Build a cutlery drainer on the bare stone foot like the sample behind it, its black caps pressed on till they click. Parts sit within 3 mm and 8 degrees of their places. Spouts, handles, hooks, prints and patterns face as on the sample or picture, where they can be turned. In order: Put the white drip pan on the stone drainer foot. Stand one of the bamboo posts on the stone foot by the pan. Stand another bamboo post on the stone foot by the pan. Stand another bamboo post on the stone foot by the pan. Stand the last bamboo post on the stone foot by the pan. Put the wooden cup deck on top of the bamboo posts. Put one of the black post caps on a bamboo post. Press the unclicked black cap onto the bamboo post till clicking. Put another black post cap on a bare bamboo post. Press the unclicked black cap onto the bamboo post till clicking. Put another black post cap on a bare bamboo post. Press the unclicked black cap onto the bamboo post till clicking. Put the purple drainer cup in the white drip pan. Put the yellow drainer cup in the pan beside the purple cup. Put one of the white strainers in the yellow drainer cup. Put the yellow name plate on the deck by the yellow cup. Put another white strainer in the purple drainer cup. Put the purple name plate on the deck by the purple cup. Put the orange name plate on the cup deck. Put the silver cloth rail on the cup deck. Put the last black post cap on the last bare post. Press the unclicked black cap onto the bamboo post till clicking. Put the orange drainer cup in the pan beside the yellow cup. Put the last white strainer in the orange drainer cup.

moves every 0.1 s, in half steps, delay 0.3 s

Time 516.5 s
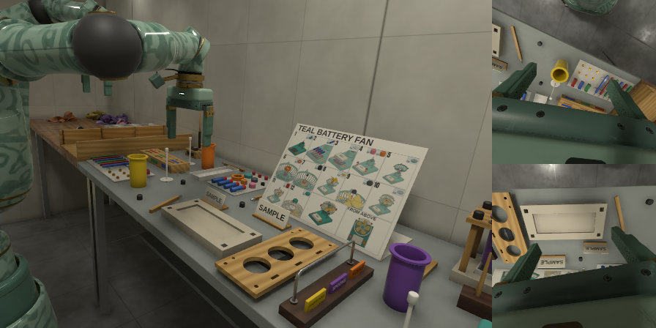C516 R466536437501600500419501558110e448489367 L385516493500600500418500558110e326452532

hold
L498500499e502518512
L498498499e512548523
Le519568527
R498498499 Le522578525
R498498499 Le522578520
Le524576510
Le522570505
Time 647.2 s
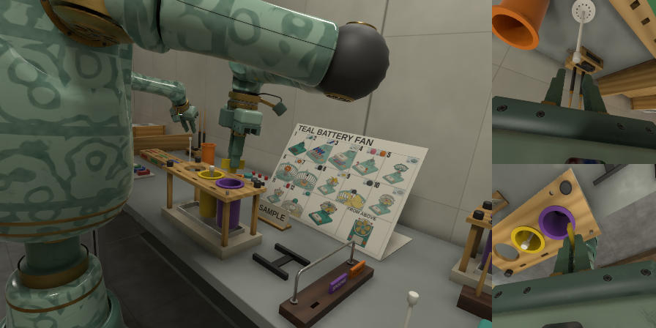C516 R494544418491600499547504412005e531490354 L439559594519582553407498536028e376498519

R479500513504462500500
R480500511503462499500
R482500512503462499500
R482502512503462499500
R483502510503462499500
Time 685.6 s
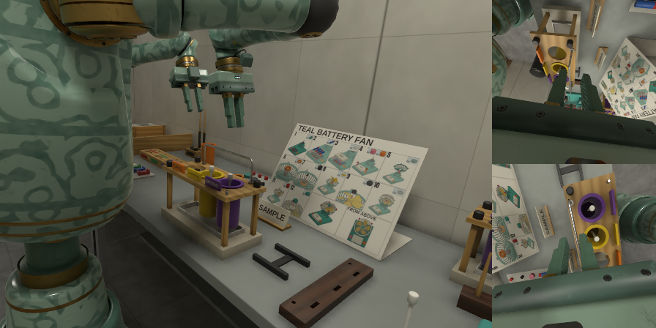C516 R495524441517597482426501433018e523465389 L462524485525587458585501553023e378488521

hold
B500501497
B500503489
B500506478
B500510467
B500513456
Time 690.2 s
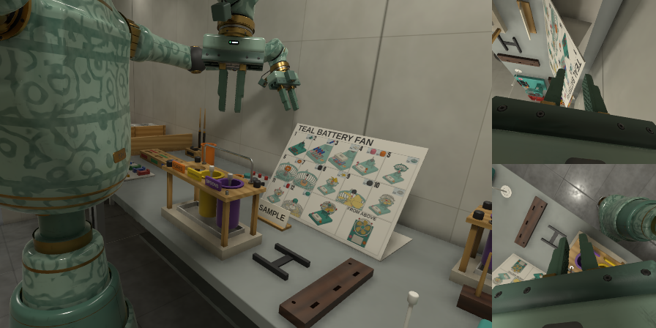C516 R492511393500597475400501504018e474454337 L543525521535586464572501570029e452484544

L512608518501462498500
L505614509501466498500
L503614503501466498500
L500616500500466500500
L501614498500468500500
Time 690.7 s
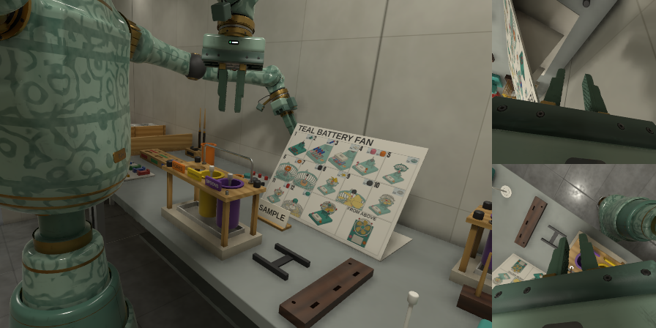C516 R492511393500597475400501504018e474454337 L547551529546586478544499590029e451492543

L501610498501470498500
L499604497501470498500
L499576497499478497500
L499548497498486499500
L499524497
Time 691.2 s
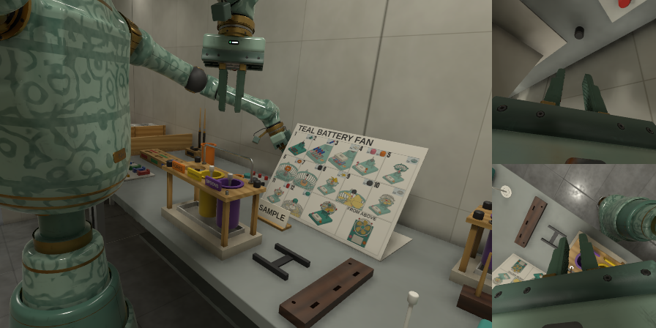C516 R492511393500597475400501504018e474454337 L547577530550586491519499598029e453504537

hold
hold
hold
hold
L498508499
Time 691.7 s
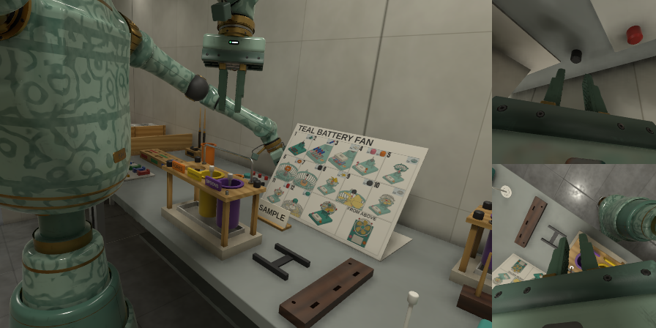C516 R492511393500597475400501504018e474454337 L547586529551586495510499600029e455507534

L499518497
L499528497
L500534500
L500530500503498499500
L500522500
L498512499500500500500
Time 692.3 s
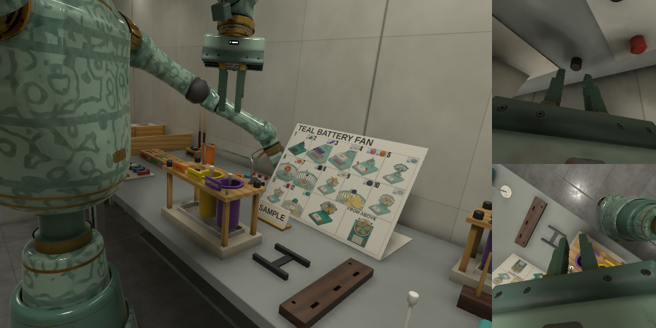C516 R492511393500597475400501504018e474454337 L547593529551586495510499599029e456510531

hold
hold
L501498498500500500471
hold
hold
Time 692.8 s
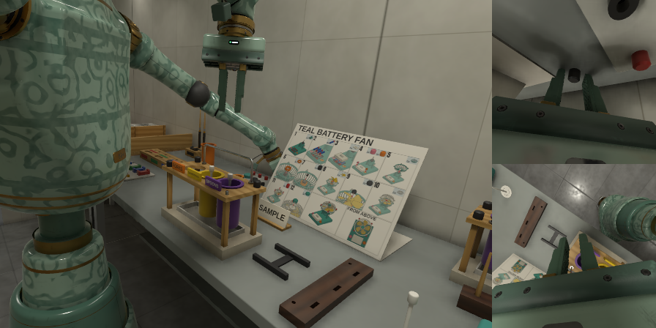C516 R492511393500597475400501504018e474454337 L547595529551586496510499600028e457512529

hold
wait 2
R500496496504498500500 L498484499
R503496488509494499500 L498464499500502500500
R510502472515490500500 L498434499500506500500e489460537
R518512453522486500500 L499410497500512500500e486448544
